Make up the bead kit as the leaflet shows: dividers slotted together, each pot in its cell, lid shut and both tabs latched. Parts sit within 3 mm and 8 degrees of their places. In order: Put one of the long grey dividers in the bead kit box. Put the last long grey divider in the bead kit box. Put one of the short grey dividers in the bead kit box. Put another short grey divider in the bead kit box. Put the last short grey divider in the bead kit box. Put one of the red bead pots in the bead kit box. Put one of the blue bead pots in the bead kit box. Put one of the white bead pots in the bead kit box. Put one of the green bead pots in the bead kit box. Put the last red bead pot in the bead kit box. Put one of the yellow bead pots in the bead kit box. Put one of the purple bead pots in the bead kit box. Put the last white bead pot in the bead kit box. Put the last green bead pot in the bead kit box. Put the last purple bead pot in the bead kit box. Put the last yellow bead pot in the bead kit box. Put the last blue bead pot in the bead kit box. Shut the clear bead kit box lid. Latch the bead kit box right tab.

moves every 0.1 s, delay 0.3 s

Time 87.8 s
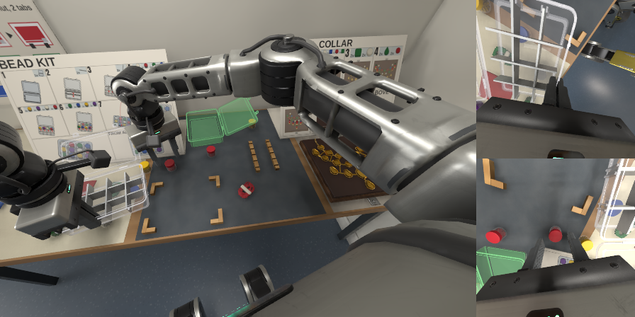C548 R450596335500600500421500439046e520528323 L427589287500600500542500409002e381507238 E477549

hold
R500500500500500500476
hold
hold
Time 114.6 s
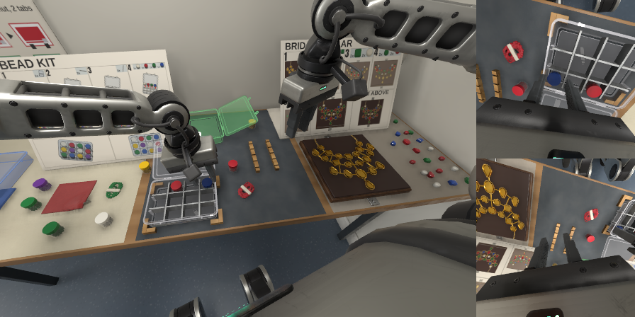C548 R535565330500600500418500443030e603519308 L479596317516599502402516486039e415518278 E477549

L468495486500500503507
L457499482500500504500e471490478
L453499479499500504500e469490474
L452498479499501504500e469492471
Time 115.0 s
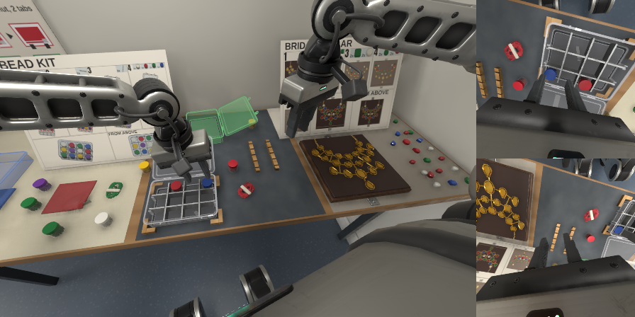C548 R535565330500600500418500443030e603519308 L474590315514599502402514486040e411514275 E477549

L451499479499500504500e471493469
L451499478499500504500
L451499478499500504500
L452499479499500505500
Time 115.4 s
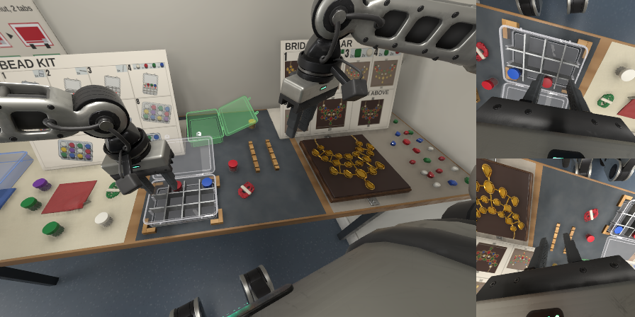C548 R535565330500600500418500443030e603519308 L453590307508600502401509487046e398510264 E477549

L455499480499500504500
L465499485499500503500
L476500490499500503500
L488500495
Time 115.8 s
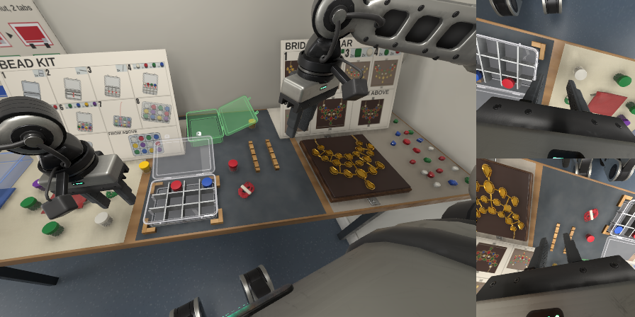C548 R535565330500600500418500443030e603519308 L432589297502600501401503486046e386509249 E477549

hold
hold
hold
hold
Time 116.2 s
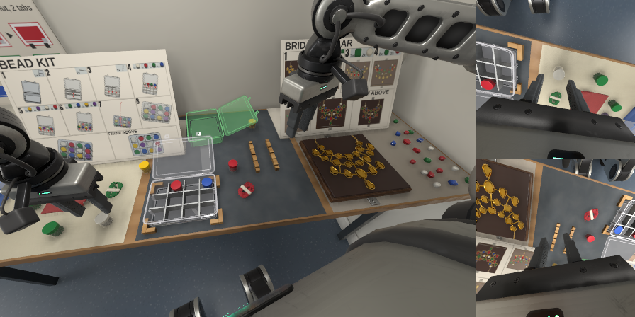C548 R535565330500600500418500443030e603519308 L423589293500600501401500487046e381510239 E477549

L496503501
L492506501500500499500
L494509500e499500498
L498511500e501501503
L501515500
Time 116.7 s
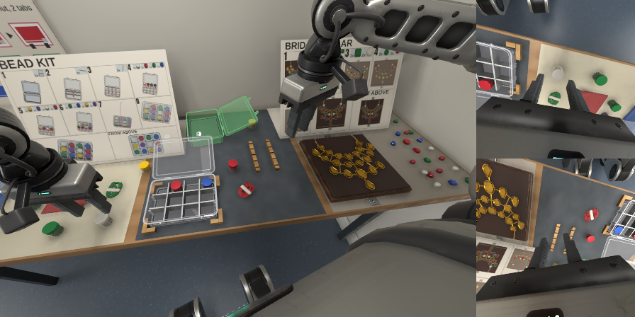C548 R535565330500600500418500443030e603519308 L422590293500600500401500487046e381510239 E477549

L501519500
L500514500
L499507500
hold
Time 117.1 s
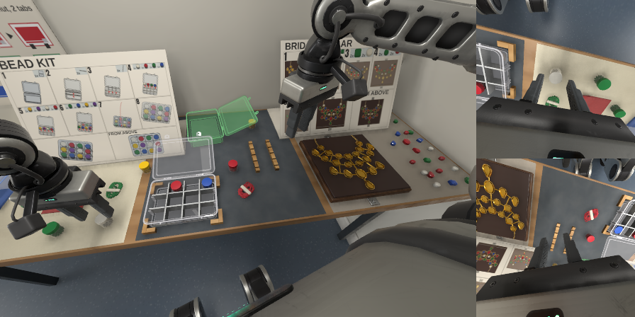C548 R535565330500600500418500443030e603519308 L421596293500600500401500486046e381512240 E477549

L500501500
L500500500499500500476
hold
L500500500500500500500
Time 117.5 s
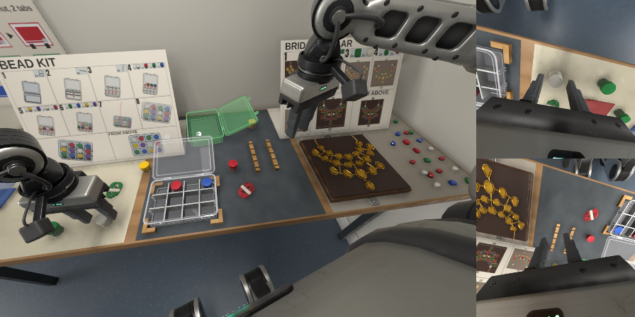C548 R535565330500600500418500443030e603519308 L421599293500600500401500487046e381514241 E477549

hold
hold
hold
L500490500
L501479501
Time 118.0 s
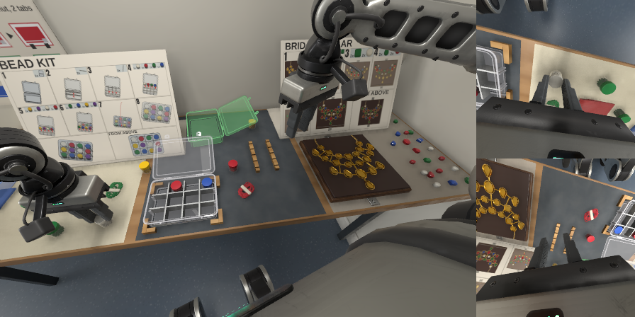C548 R535565330500600500418500443030e603519308 L421599293500600500401500487027e381514241 E477549

L505472504
L512472508500500501500
L523480516500500502500
L532489522499500503500e524486537
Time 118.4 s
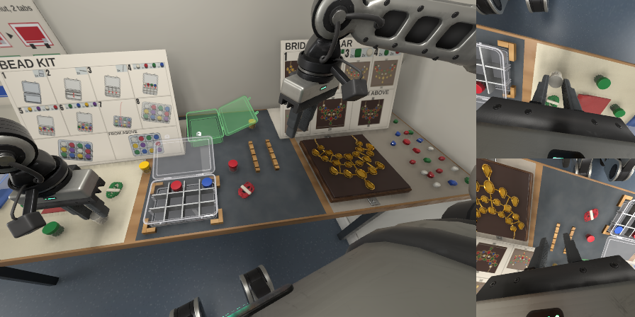C548 R535565330500600500418500443030e603519308 L422591294500600500401500486027e381511240 E477549

L536495526499500504500e529490542
L537499526500500503500e530495539
L537502525500500503500e532499537
L533503524500500503500
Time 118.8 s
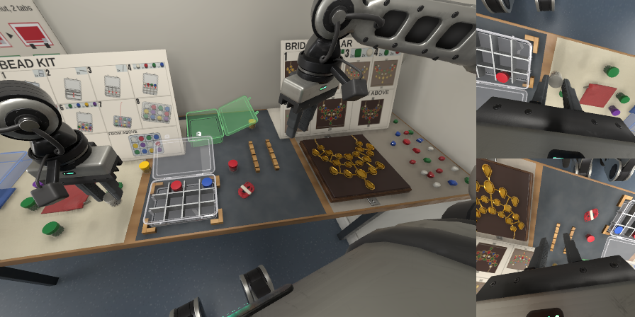C548 R535565330500600500418500443030e603519308 L432585301496600499401496487027e387507249 E477549

L524506517
L515508510
L506506504501500500500
L502502501
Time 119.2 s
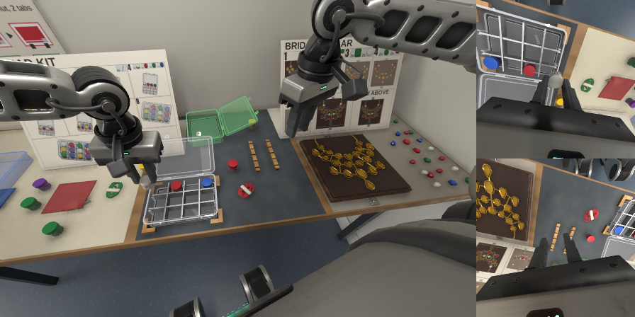C548 R535565330500600500418500443030e603519308 L447586312492600498401491486027e401506265 E477549

hold
hold
hold
L499506501
L499513501499500501500
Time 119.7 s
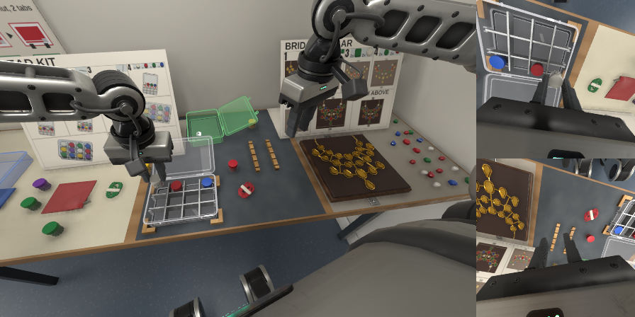C548 R535565330500600500418500443030e603519308 L450588314492600499401491486027e405507269 E477549

L500515500
L500512500
L500509500
L500507500
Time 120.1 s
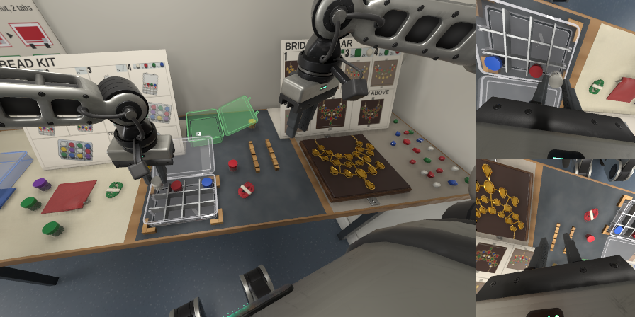C548 R535565330500600500418500443030e603519308 L450592314491600498401491486027e405509270 E477549

L500504500
L500502500500500500510
L500501500500500500508
hold
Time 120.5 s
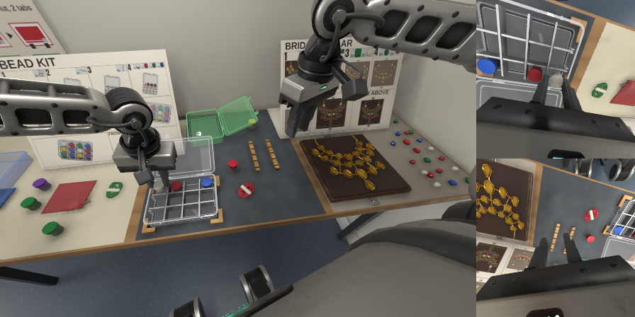C548 R535565330500600500418500443030e603519308 L450595314491600498401490486027e406511271 E477549

hold
hold
hold
hold
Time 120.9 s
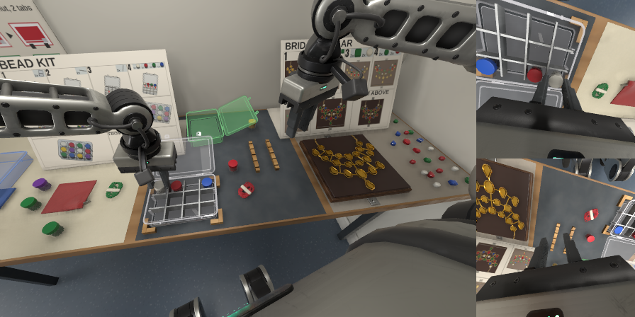C548 R535565330500600500418500443030e603519308 L450596314491600498401491486027e406512271 E477549

hold
L500489500
L498480498
L485485492500500499500
L469495485500500498511e474495476
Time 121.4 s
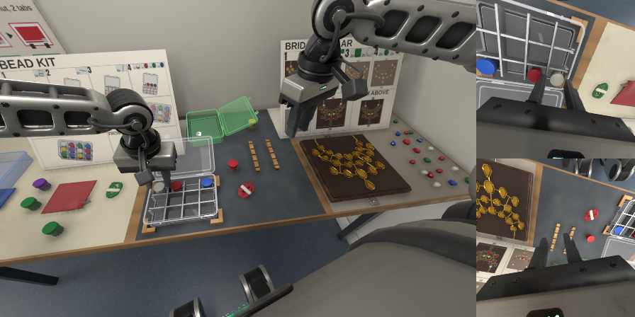C548 R535565330500600500418500443030e603519308 L450595314491600498401490486035e406512271 E477549

L459499480501500498500e469495468
L455499478501500498500
L454499477500500498500
L453500477500500498500
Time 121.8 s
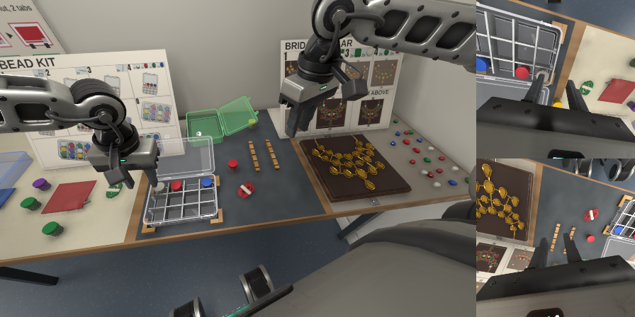C548 R535565330500600500418500443030e603519308 L441590309493600499401492486046e399508265 E477549

L453499477500500498500
L454499477499500498500e480504457
L455499478500500498500e484505458
L457500479500500498500e486513460
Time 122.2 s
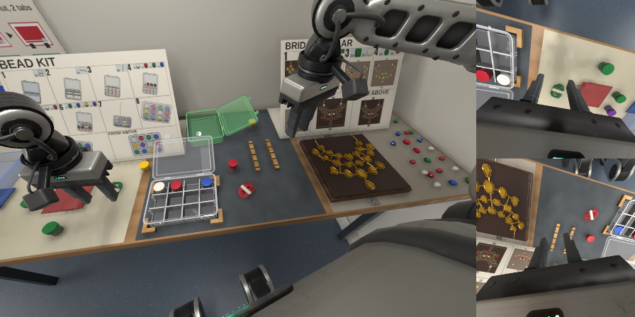C548 R535565330500600500418500443030e603519308 L420589299496600500401496486046e385509247 E477549

L465500483e490515468
L476500489
L489500495500500500500
L497500498
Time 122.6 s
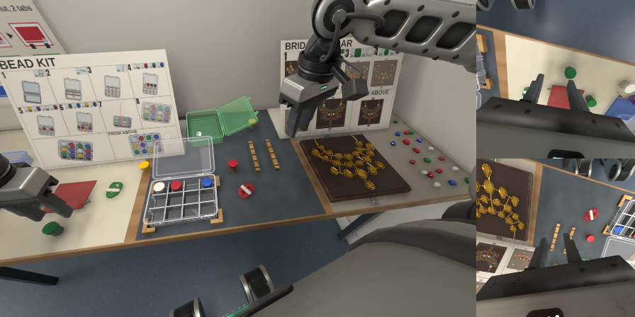C548 R535565330500600500418500443030e603519308 L401589290500600500401500487046e377513227 E477549

L500500500
hold
hold
hold
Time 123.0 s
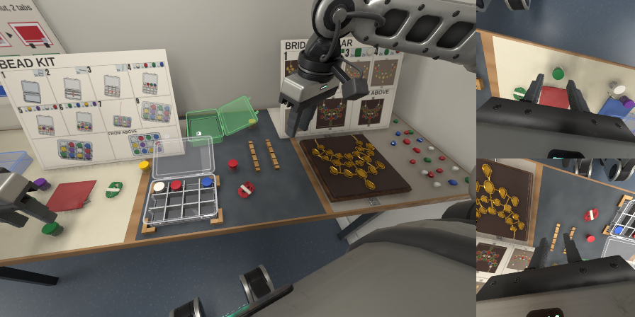C548 R535565330500600500418500443030e603519308 L396589288500600500401500487046e375515221 E477549

L497503500
L494506500
L495509500
L498511500
L500516500
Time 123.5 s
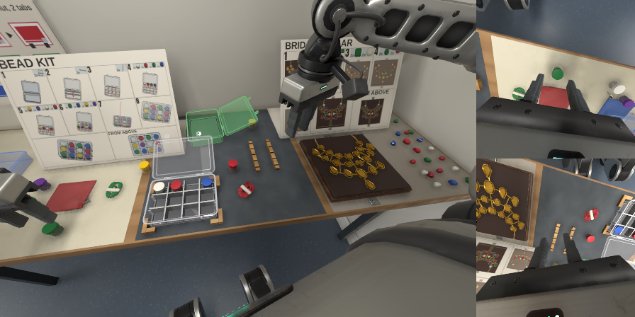C548 R535565330500600500418500443030e603519308 L395590288500600500401500487046e375516221 E477549

L500518500
L500513500
L500507500
L500503500
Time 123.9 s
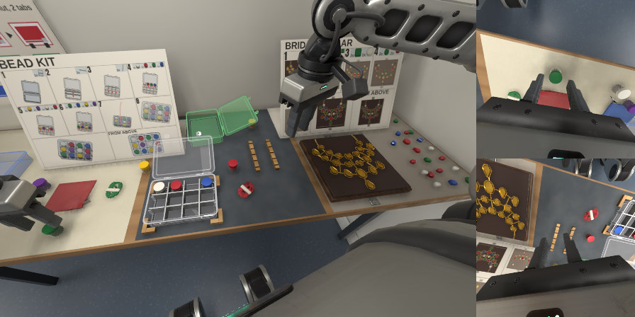C548 R535565330500600500418500443030e603519308 L395597288500600500401500487046e375518223 E477549

hold
hold
L500500500500499500476
hold
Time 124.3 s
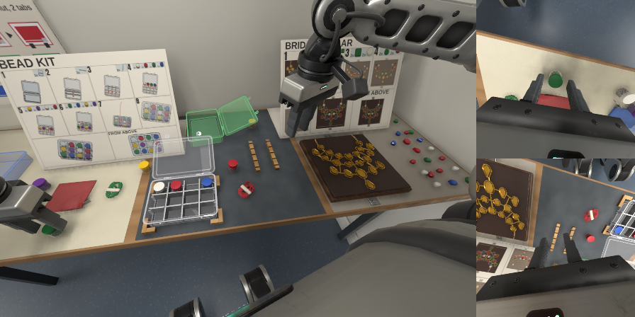C548 R535565330500600500418500443030e603519308 L395599288500600500401500487046e375518223 E477549

hold
hold
hold
hold
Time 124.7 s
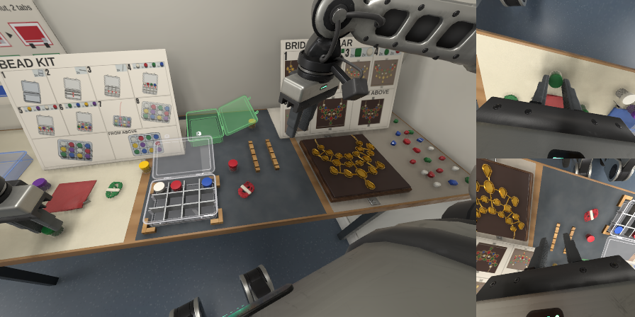C548 R535565330500600500418500443030e603519308 L395599288500600500401500486027e375518223 E477549

L500489500
L502478500
L509471503
L518470507
L532479513e506485521
L544490517e510486534
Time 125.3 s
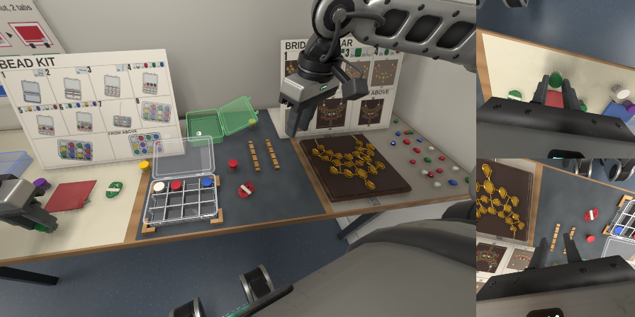C548 R535565330500600500418500443030e603519308 L396592288500600500401500486027e375517222 E477549

L550497519e513490540
L551500519e515493540
L551500519e519494541
L551500520e522494541
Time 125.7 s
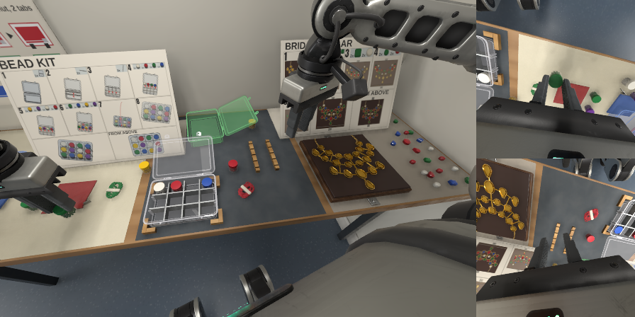C548 R535565330500600500418500443030e603519308 L411585294499600500401499486027e378512231 E477549

L550500519e525496540
L550500520e528497538
L550500519e532499537
L551500519e534500535
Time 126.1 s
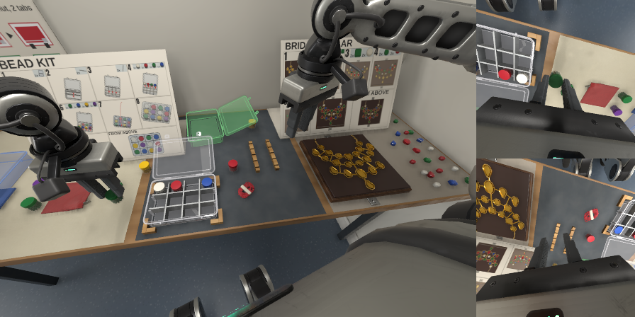C548 R535565330500600500418500443030e603519308 L434585303499600499401499486027e386509249 E477549

L550501519e535503532
L547502518e536503528
L535506514
L522508509
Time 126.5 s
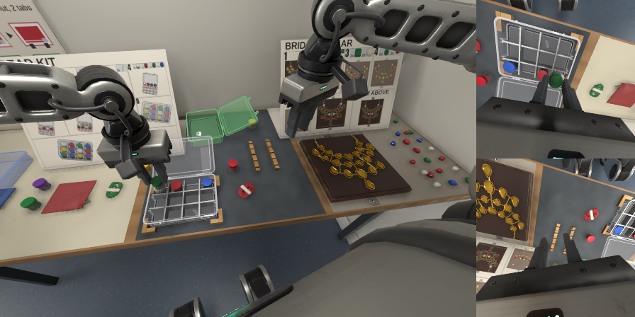C548 R535565330500600500418500443030e603519308 L456585311499600500401499486027e401508266 E477549

L510506504
hold
L500500500
hold
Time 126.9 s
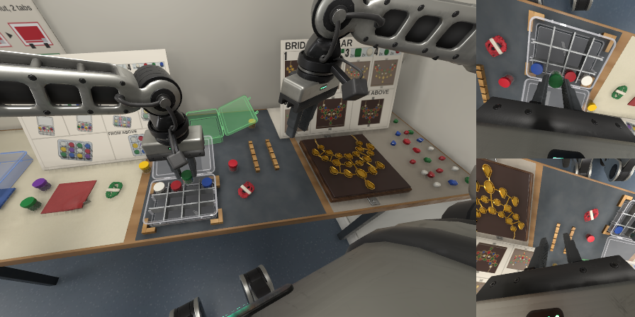C548 R535565330500600500418500443030e603519308 L470588316500600500401499486027e414511276 E477549

hold
L499508500500501499500
L499515501
L499517501
L500515500
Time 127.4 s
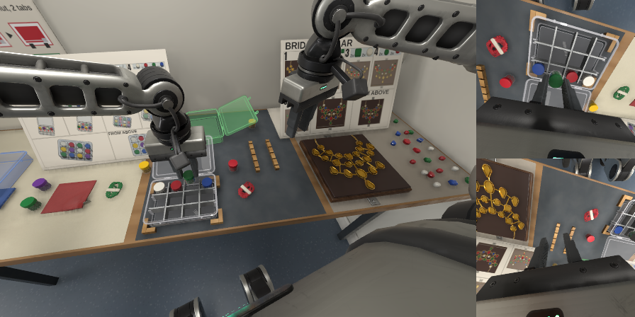C548 R535565330500600500418500443030e603519308 L470588316500600500401500486027e414511276 E477549

L500511500
L500507500
L500503500
L500501500501500500510
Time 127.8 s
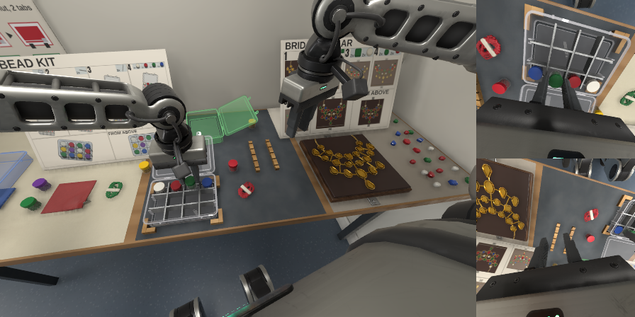C548 R535565330500600500418500443030e603519308 L470595316501600500401500487027e414515277 E477549

L500501500500500500504
hold
L500500500500500500500
hold
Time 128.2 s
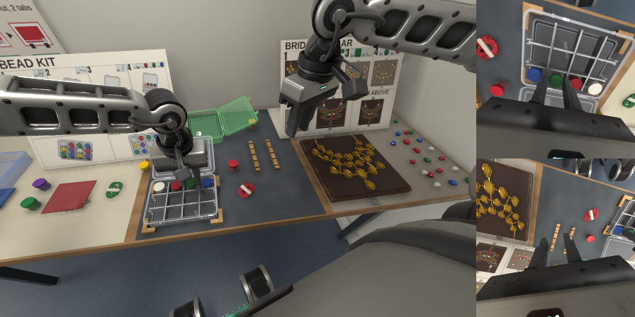C548 R535565330500600500418500443030e603519308 L470596316501600500401501487037e414516277 E477549

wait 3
R487508501500494500500 L500489500
R474517503500488500515 L498479499
R465523504500484500500e471498523 L486480492
R461526504500482500500e467499524 L474485482500499500500
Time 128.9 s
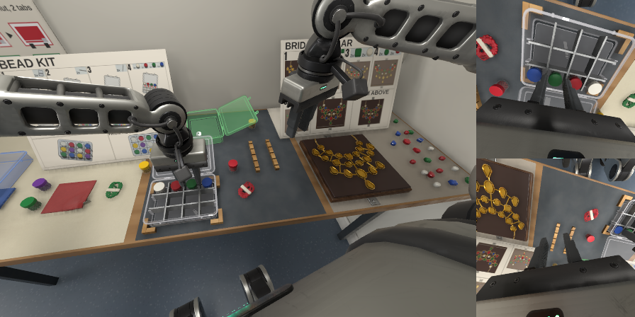C548 R535565330500600500418500443030e603519308 L470596316501600500401501487031e414516277 E477549

R459527504500481500500e462503524 L465486477
R458527504500481501500e463506521 L460485475500499500500
R460526504500482501500 L459484474499499500500e467488465
R464524504500483500500 L459484473499499500500e469489462
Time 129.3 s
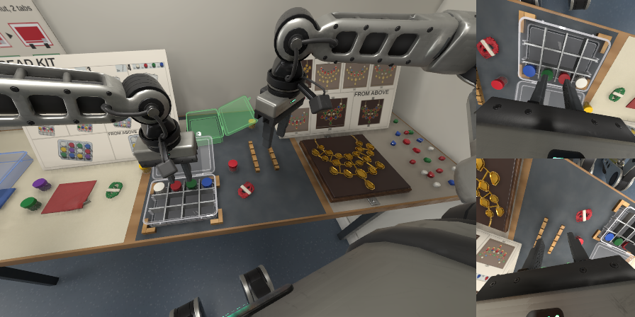C548 R518576332501600500435500424045e587519320 L462588311501600501401501486031e404509269 E477549

R473518503500487500500 L459484473e471492459
R482512502501492501500 L459484473499499501500
R491505501501496501500 L460483474499498501500
L460483474
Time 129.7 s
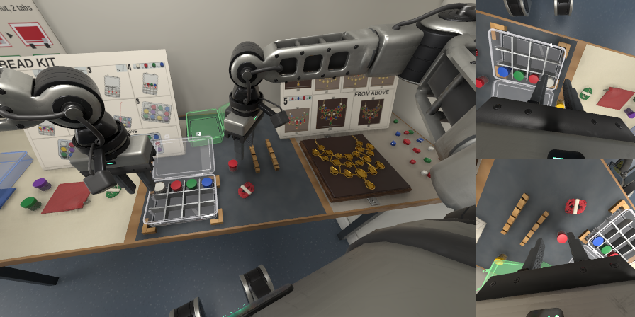C548 R502587333501600499458500409045e571522327 L444581300501600501401501484031e389505252 E477549

R500500500 L459484474500499500500
L459484474e486506451
L459484474499499500500e490507452
L462485475499499501500
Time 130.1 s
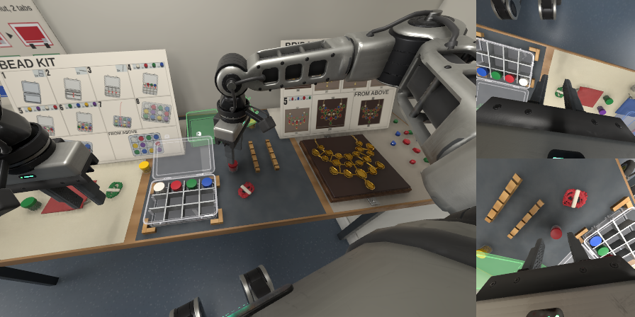C548 R498589334500600500463500407045e569523327 L428574290500600501402500483031e381505236 E477549

L470489481499499501500
L479492488
L489495494
hold
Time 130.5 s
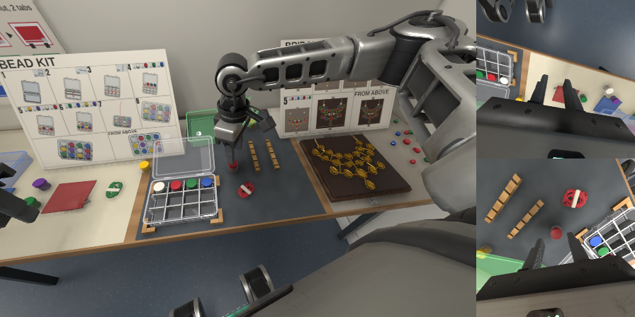C548 R499589334500600500463500407045e569522327 L411567278501600501402501481031e376509215 E477549

hold
L500500500500499500500
hold
R499501500
